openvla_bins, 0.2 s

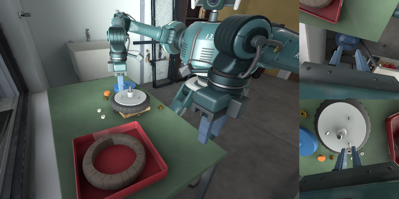R -126 -55 649, -4 85 52, 25 51 -82, 16. L 139 79 340, -2 86 52, 82 -28 49, 36. Base. Camera 412, 3 -86 -52

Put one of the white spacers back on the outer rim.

128 139 133 128 128 128 27 128 128 128 128 128 128 84 128 128 128
